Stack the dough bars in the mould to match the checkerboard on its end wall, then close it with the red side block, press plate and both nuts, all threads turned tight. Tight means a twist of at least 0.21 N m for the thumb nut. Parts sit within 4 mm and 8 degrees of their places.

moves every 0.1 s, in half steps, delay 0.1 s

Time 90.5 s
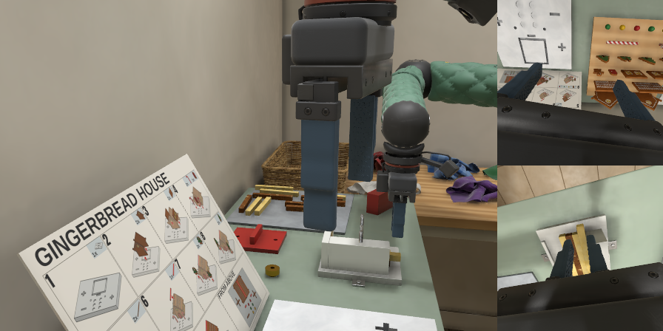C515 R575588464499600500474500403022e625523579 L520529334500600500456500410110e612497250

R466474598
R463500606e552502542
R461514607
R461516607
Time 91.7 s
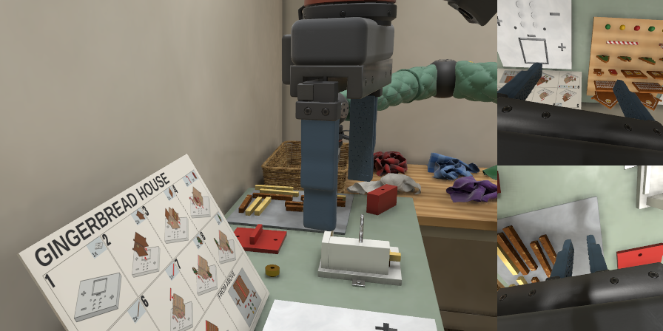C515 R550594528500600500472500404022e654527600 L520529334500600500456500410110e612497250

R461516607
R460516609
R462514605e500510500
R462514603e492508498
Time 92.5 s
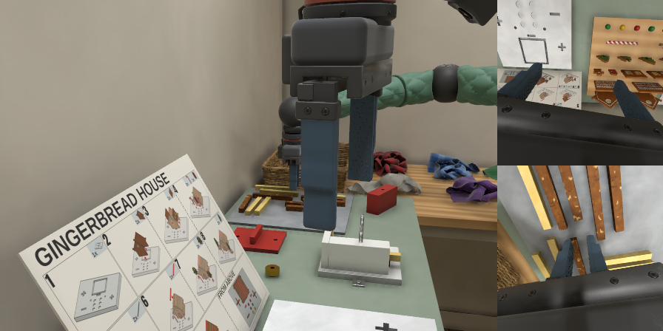C515 R534602569500600500472500404022e656531601 L520529334500600500456500410110e612497250

R494514517500502500500
hold
hold
R504496499501500503500
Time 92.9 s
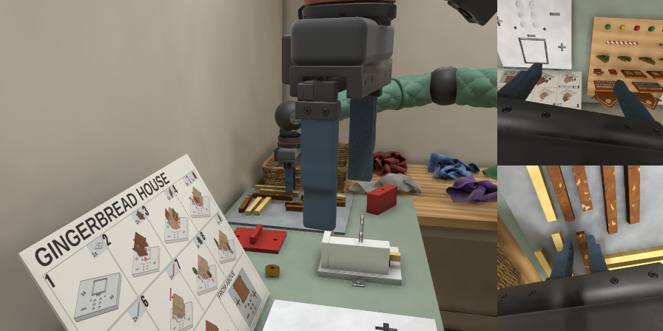C515 R533604571501600500471500404022e656532601 L520529334500600500456500410110e612497250

hold
hold
hold
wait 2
R501498498
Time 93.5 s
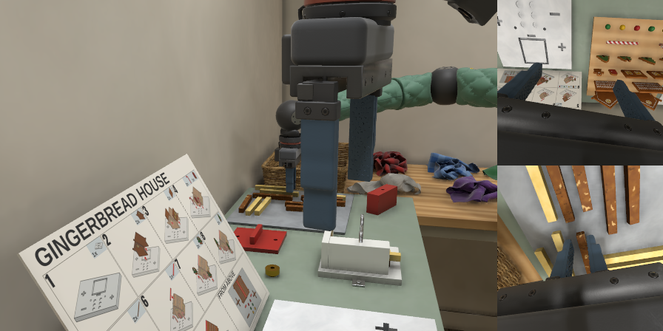C515 R533604571500600500471500404022e656532601 L520529334500600500456500410110e612497250

hold
hold
hold
R501510503
R501524503
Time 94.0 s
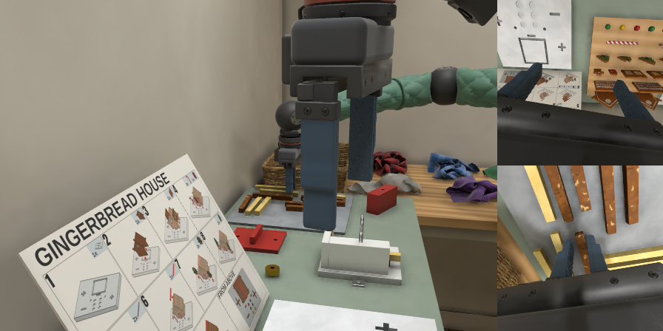C515 R533604571500600500471500404022e656532601 L520529334500600500456500410110e612497250

R501530503
R502524501
R502516501
hold
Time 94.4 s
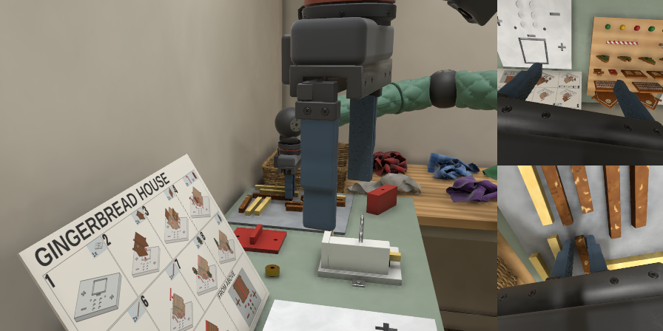C515 R533610571500600500471500404022e655535601 L519529334500600500456500410110e612497250

R504500501
R504498501500500500489
hold
hold
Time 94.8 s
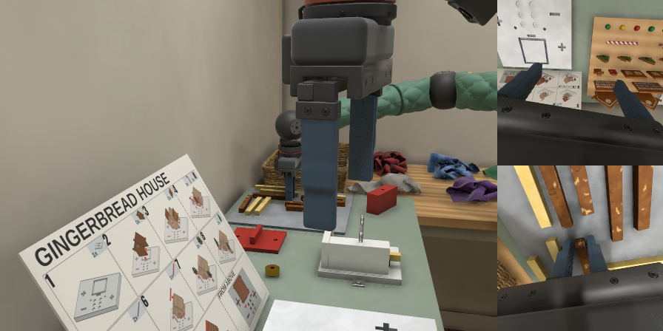C515 R533611571500600500471500404022e655535601 L520529334500600500456500410110e612497250

hold
hold
hold
R503478497
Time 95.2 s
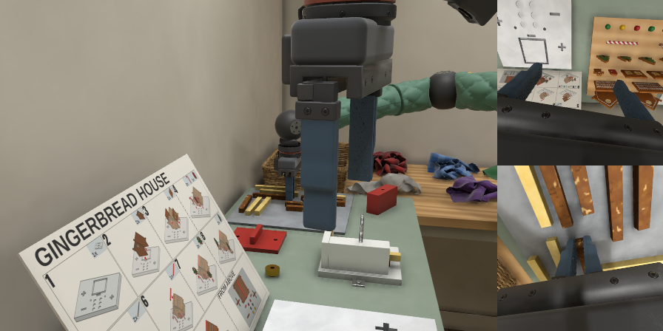C515 R533611571500600500471500404012e655535601 L520529334500600500456500410110e612497250

R508458490
R521448461
R538456428500498500500
R547462406
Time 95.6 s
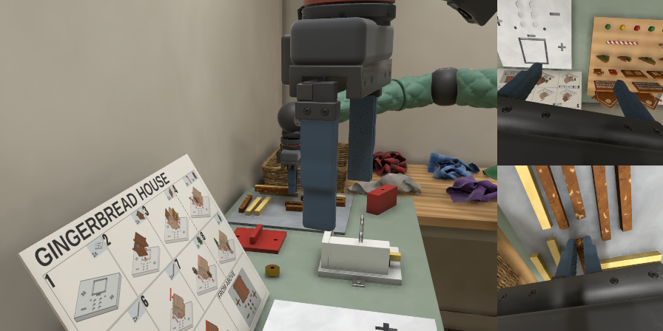C515 R537602563500600500471500404012e657532602 L520529334500600500456500410110e613497250

R552470399e496486499
R552478397e491488495
R552480397e487492494
R552480397e485498493
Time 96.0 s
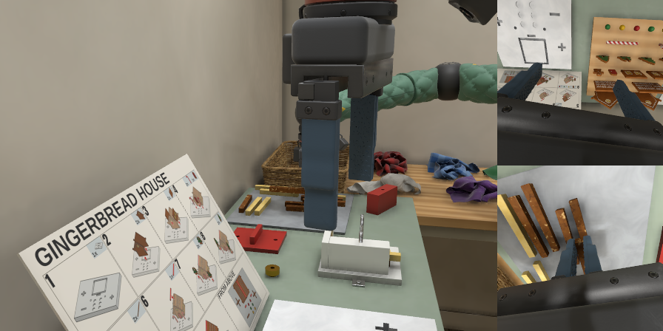C515 R547598542500600501472501404012e658529602 L520530334500600500456500410110e612497250

R553476395e478494489
R554476393498498499500e471494484
R553478395e470492484
R553478395
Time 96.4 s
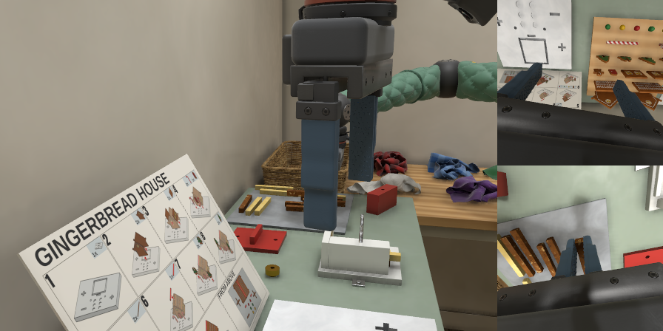C515 R557594521500600500472500404012e655526600 L520530334500600500456500410110e612498250

R553474395
R552478397
R552478397
R552478397
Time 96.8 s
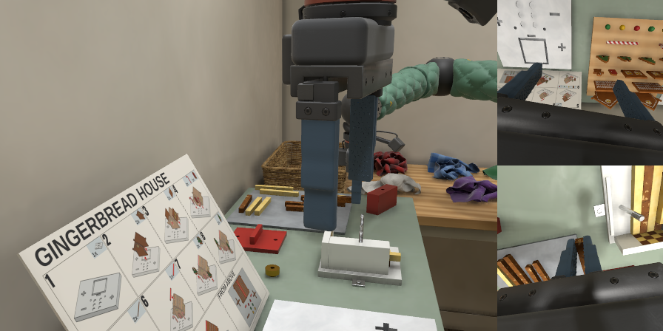C515 R568589499500600500472500404012e648524596 L520529334500600500456500410110e612497250

R552478399e445486463
R552478399498498499500
R552482397
R551502401
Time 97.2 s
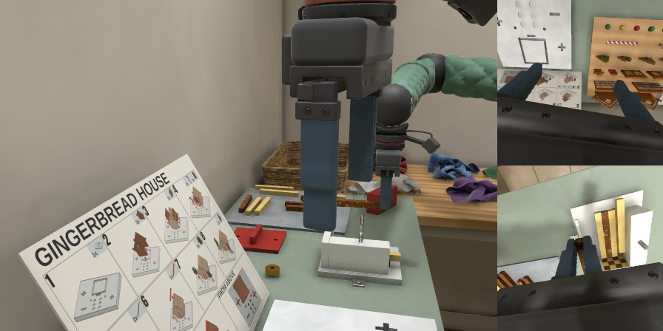C515 R578585477500600500473500404012e637522589 L520529334500600500456500410110e612497250

R548526410
R531554443
R517572474500498500500
R506568494e485540489
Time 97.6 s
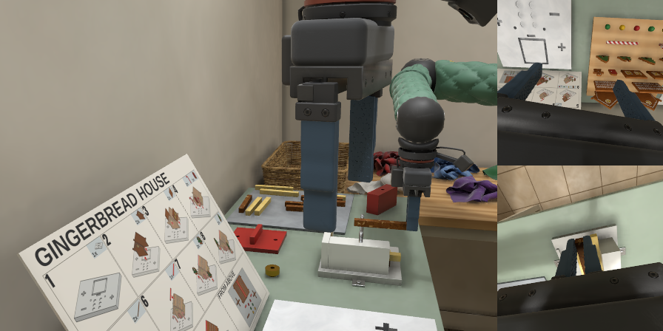C515 R584595464500600500473500404012e628528582 L519530334500600500456500410110e612497250

R504550501
R501524503
hold
hold
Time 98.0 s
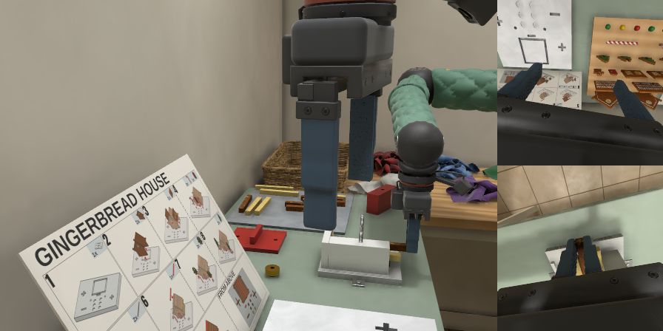C515 R584602464500600500474500403012e627531582 L520529334500600500456500410110e612497250

hold
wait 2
R504498501
hold
R504496501
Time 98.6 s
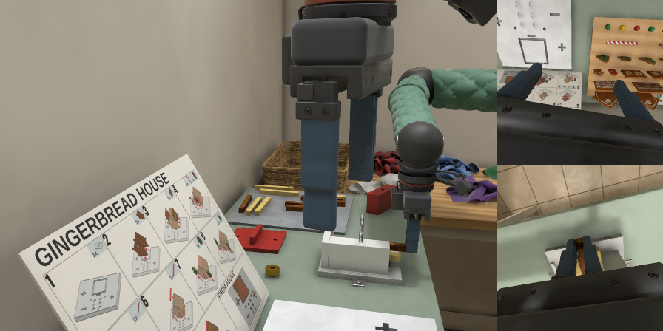C515 R584602464500600500474500403012e627531582 L520529334500600500456500410110e612497250

hold
hold
hold
R499508496
R497516491500502500500
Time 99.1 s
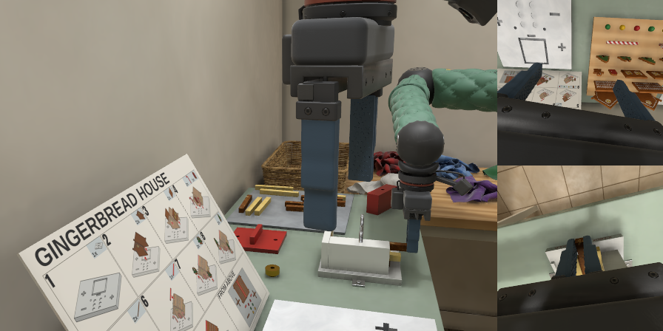C515 R584603464500600500474500403012e627532582 L520529334500600500456500410110e612497250

R496516492
R495508496
R487502502
R480498504
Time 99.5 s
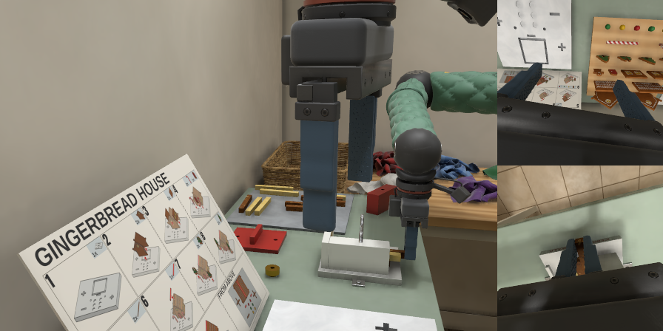C515 R582606463500600500473500404012e626533580 L520530334500600500456500410110e612497250

R479496506
R483496507
R487498506
R491498503
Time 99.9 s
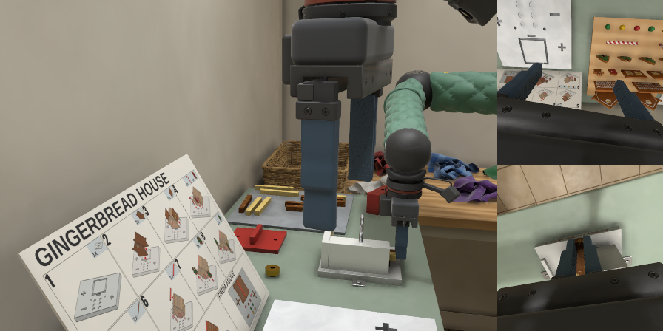C515 R578606464501600500473500404012e625533580 L520529334500600500456500410110e612497250

R495498503
R497496501499500502510
hold
hold
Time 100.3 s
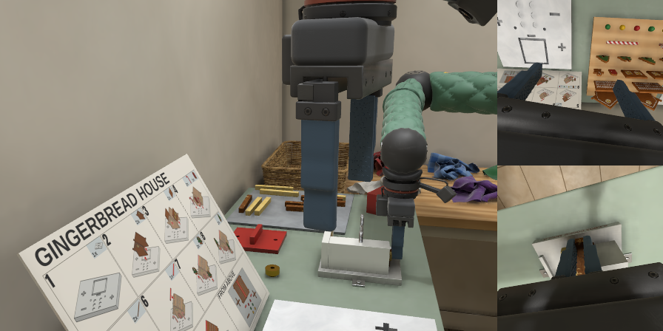C515 R577605464500600500473500404022e625533580 L520529334500600500456500410110e612497250

hold
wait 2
R504478501
R504452501
R501422504
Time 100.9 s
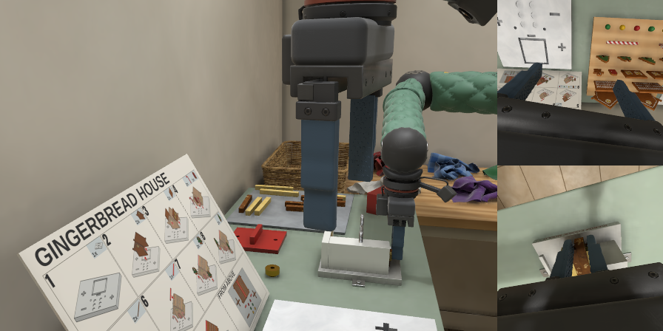C515 R577603464500600500473500404022e626531580 L520530334500600500456500410110e612497250

R498406514e507444504
R488418544e522452516
R477442579501502498500
R468476603
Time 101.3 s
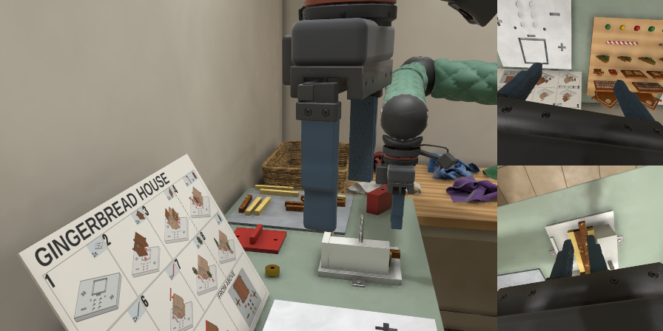C515 R575586470500600500473500404022e632521585 L520529334500600500456501410110e612496250

R467504609500502500500
R464514610
R465514608
R465514608502502501500
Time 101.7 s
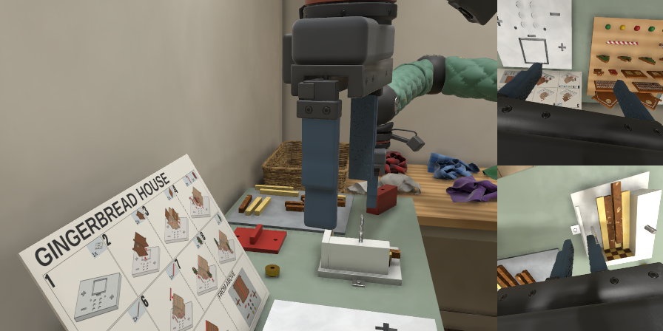C515 R567587493500600499472500404022e645524595 L520529334500600500456500410110e612496250

R467514609
R466516611e541506524
R467514609
R463514612500502500500
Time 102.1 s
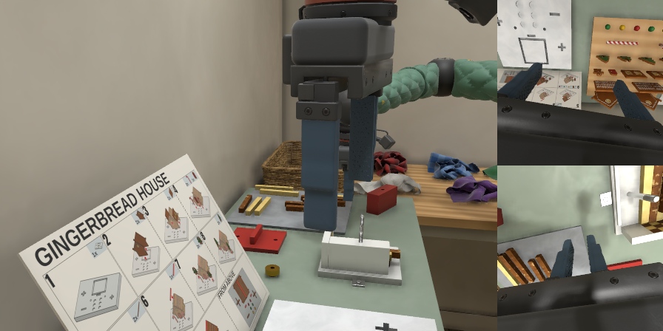C515 R560591515500600500471500404022e655525600 L520529334500600500456500410110e612498250

R465512608
R463516612502502501500
R464514610501502503500
R467514609
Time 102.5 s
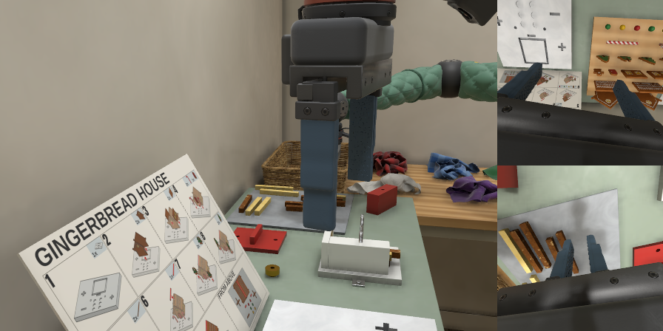C515 R552594538501600500470500405022e661528603 L520529334500600500456500410110e612497250

R467516609e503510503
R465516608502502501500e496508501
R465514608e490508497
R468518605e487512496
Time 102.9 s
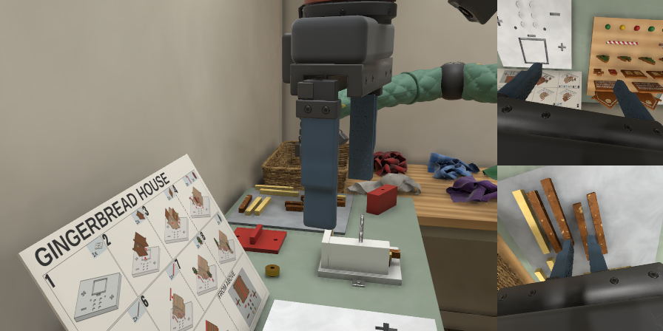C515 R544598561500600500469500405022e663529604 L520529334500600500456500410110e612497250

R469516595
R476520572
R488520542
R497512516500502500500
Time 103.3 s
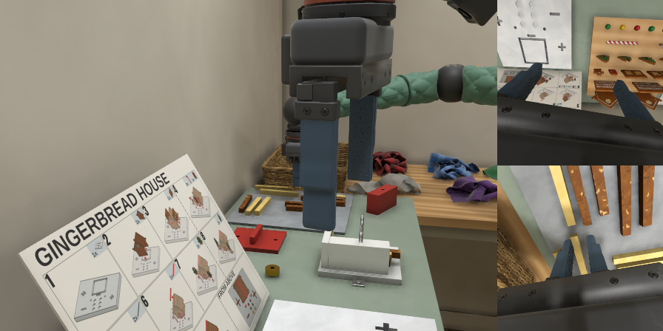C515 R538602578500600500469500405022e662531604 L519529334500600500456500410110e612497250

R501502504
hold
hold
hold
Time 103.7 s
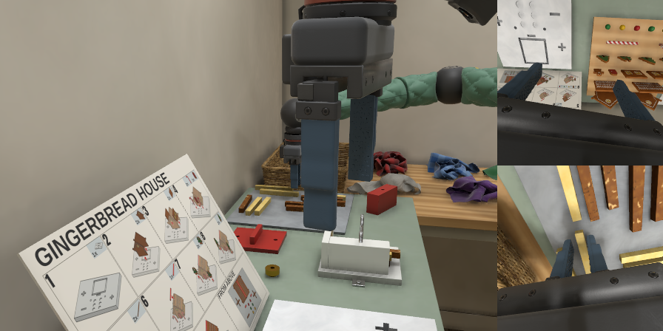C515 R538604579501600500468500405022e661532604 L520529334500600500456500410110e612497250

hold
R503498499
hold
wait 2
R504512501499500502500
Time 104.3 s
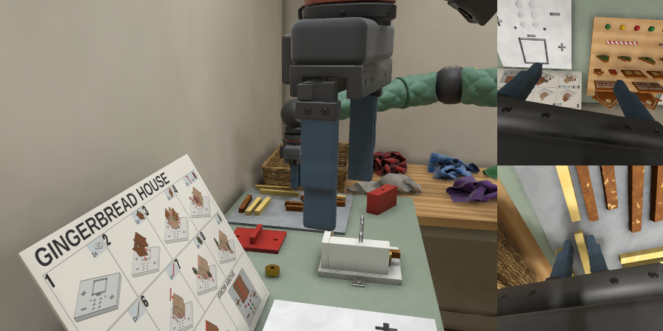C515 R538604579501600500468500405022e661532604 L520529334500600500456500410110e612497250

R504526501
R506532502
R504526501
R502516501
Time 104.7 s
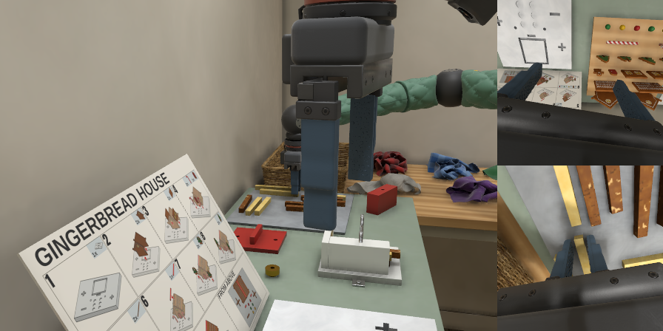C515 R538609579500600500468500405022e662535604 L520529334500600500456500410110e612497250

R502506501
hold
R504498501502500501489
hold
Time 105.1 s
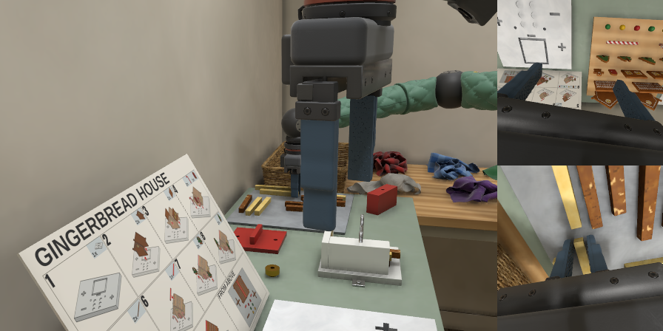C515 R538611579500600500468500405022e662535604 L520529334500600500456500410110e612497250

hold
hold
hold
hold
R503480499
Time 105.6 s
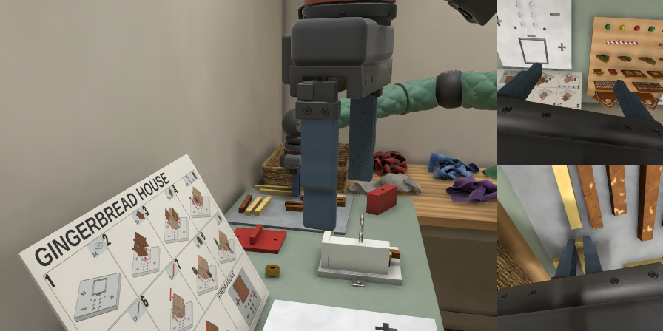C515 R538611579500600501468501405012e662535604 L520529334500600500456500410110e612497250

R507460492
R517450466
R530454434
R539464414498498499500
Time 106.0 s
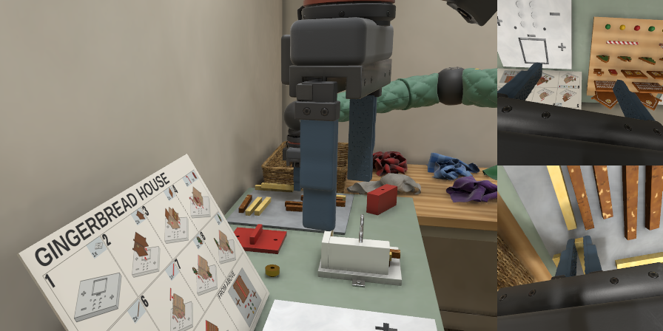C515 R541603572500600501468501405012e663532605 L520529334500600500456500410110e612497250

R542472404e496488499
R545480399e492490498
R543480400e487494494
R545480401500498500500e484494493
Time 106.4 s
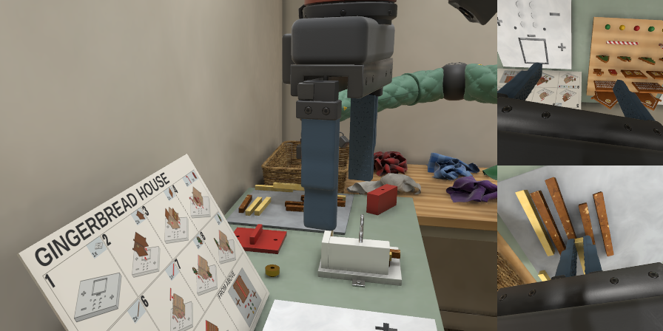C515 R550598552500600500469500405012e664529605 L520529334500600500456500410110e612497250

R543478400
R545476399
R545480399498498499500
R544480403
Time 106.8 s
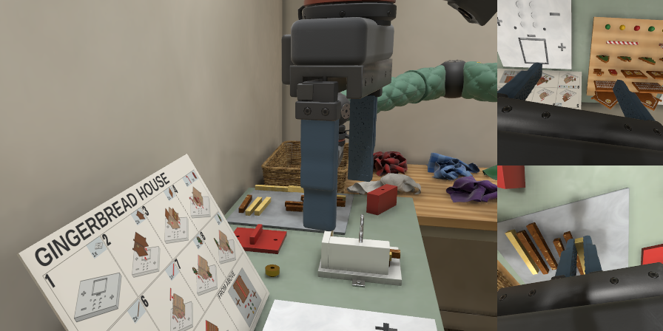C515 R558594531500600501470501405012e662527604 L520529334500600500456500410110e612497250

R545480399
R543480400e460490481
R543478400e455490477
R545478401498498499500e454488474
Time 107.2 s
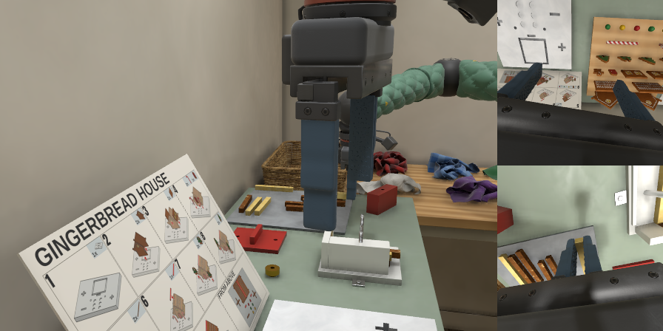C515 R567590510500600500470500405012e655525600 L520529334500600500456500410110e612497250

R544480403
R545478401
R542478402500498500500
R545480401
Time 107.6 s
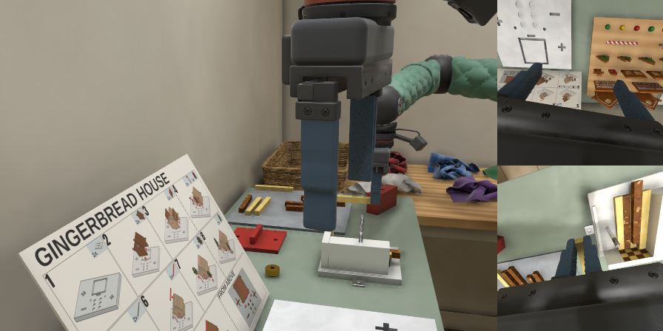C515 R575586489500600500471500404012e645523595 L520529334500600500456500410110e612498250

R545486401
R543510407498498499500
R537536419e442522458
R522560451e461534472
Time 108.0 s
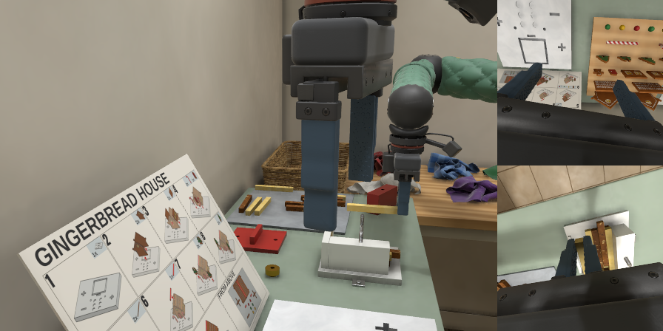C515 R583588470500600500473500404012e633524586 L520530334500600500456500410110e612498250

R511570480
R505562497
R504542501
R502522501
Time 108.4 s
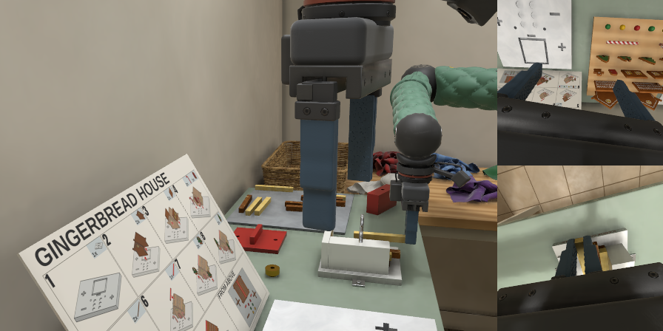C515 R584601467500600500473500404012e630531584 L520529334500600500456500410110e612498250

R502506501
hold
hold
hold
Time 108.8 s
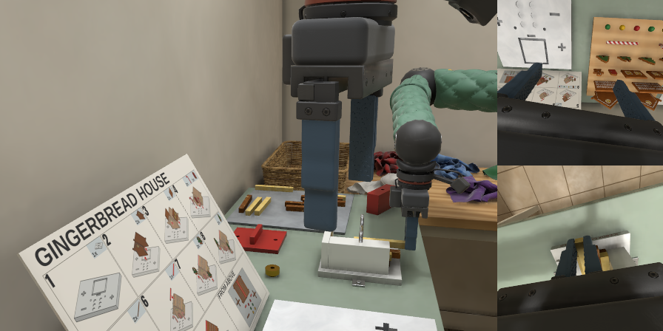C515 R584602467500600500473500404012e630532584 L520529334500600500456500410110e612498250

hold
R504498501
R504498501
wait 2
R503506497499498502500
R502514494
R500514494502498501500
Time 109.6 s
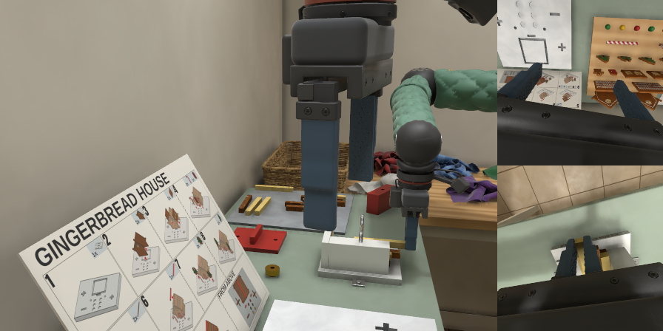C515 R585603467500600499473499404012e630533584 L520529334500600500456500410110e612498250

R497508497
R487502500
R479498506
R479496508
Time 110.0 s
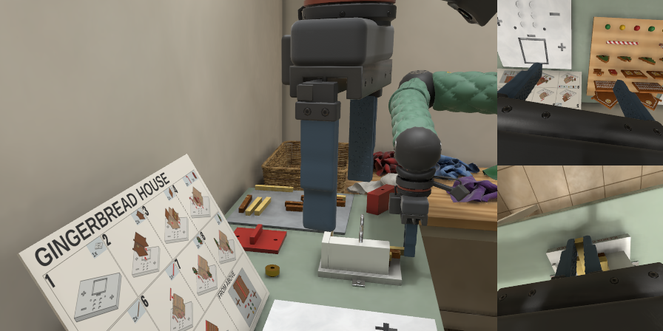C515 R582606466500600500474500403012e628533583 L520530334500600500456500410110e612498250

R483496507
R486498504
R491498503
R495496503
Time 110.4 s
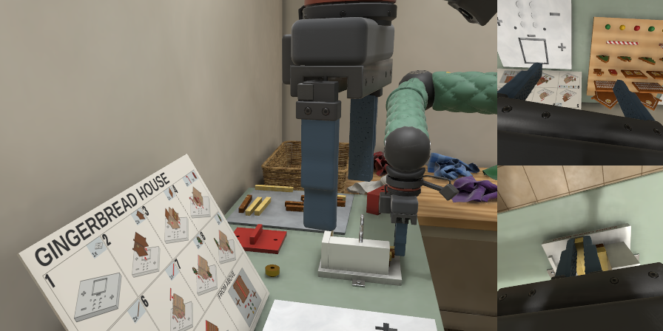C515 R578605468500600500474500403012e628533582 L520529334500600500456500410110e612498250

R499496502500500500510
hold
R502498501
hold
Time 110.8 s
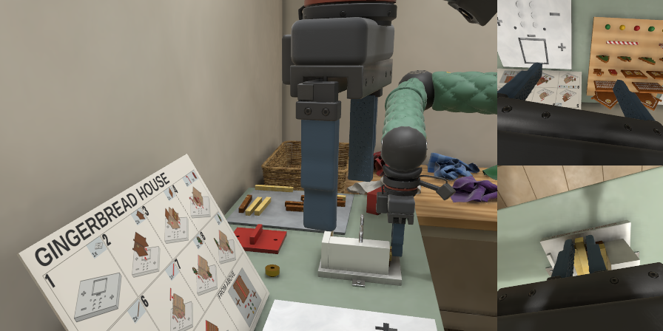C515 R578605468500600500474500403022e628533582 L520529334500600500456500410110e612498250

hold
hold
R502480501
R502462507
R495454534
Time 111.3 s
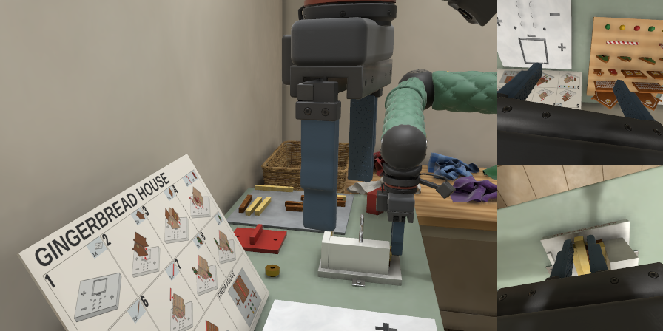C515 R578602468500600500474500403022e628531583 L519530334500600500456500410110e612498250

R489462566e543476537
R483478591500498500500e557482546
R479492605
R477504608
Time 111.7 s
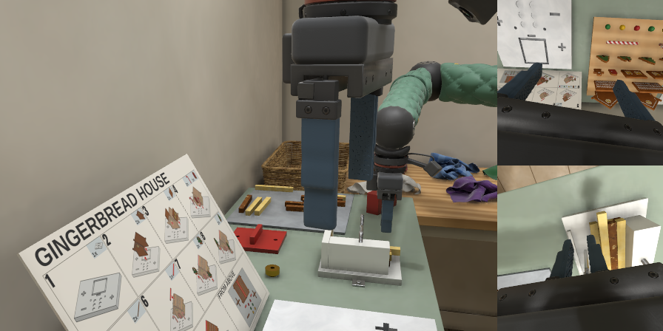C515 R574597485500600500475500403022e640528592 L520529334500600500456500410110e612497250

R478504606
R479504603
R479504605499498502500
R479504605e552504527
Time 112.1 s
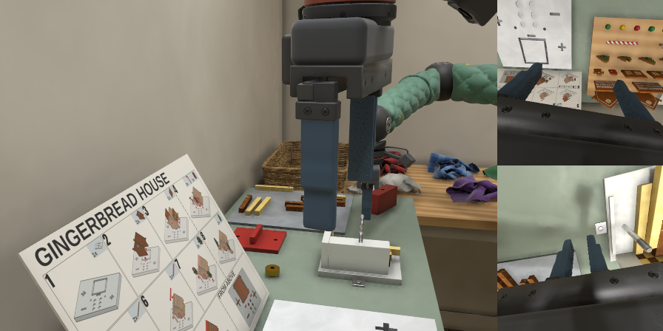C515 R569599506500600500475500403022e653529600 L520529334500600500456500410110e612497250

R478504606e545502523
R479504605e537502516
R479506603e535504516
R481510597e526506511
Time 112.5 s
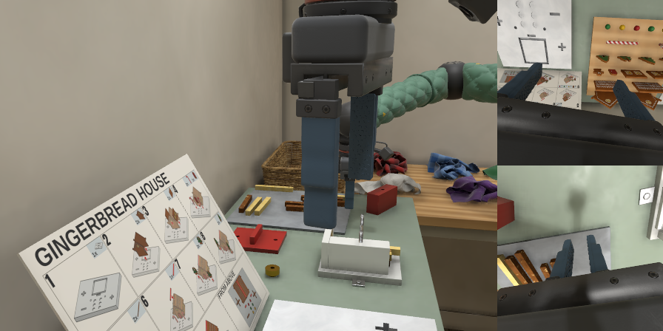C515 R564600528500600499476499403022e664529605 L520530334500600500456500410110e612497250

R482508587500498500500
R488512563
R493518540
R497512516
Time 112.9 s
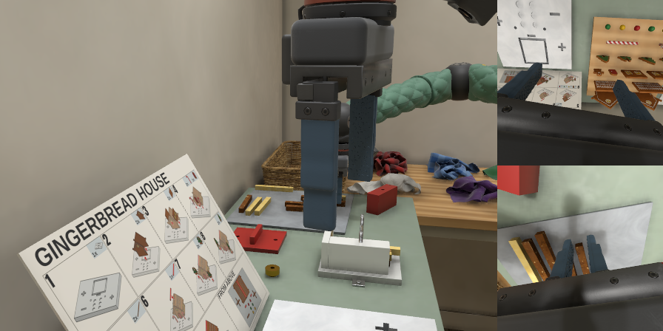C515 R561604542500600499477499403022e669530607 L520529334500600500456500410110e612497250

R501502504
hold
hold
hold
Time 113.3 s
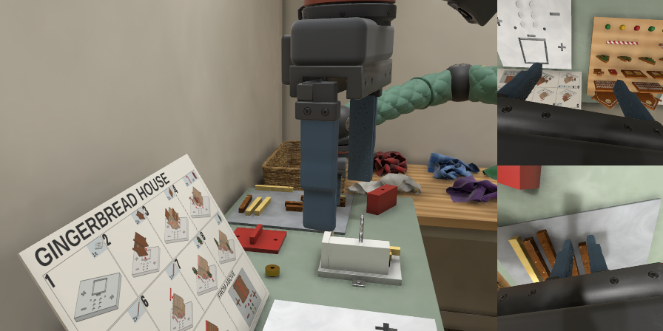C515 R561604542500600500477499403022e669530607 L520529334500600500456500410110e612497250

hold
hold
R501498498
hold
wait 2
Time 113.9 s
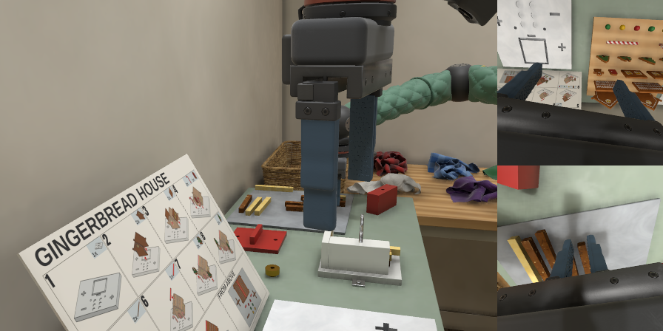C515 R561604542500600500477499403022e669530607 L520529334500600500456500410110e612497250

R506514502
R503530503
R496534505
R485522506
R479510506
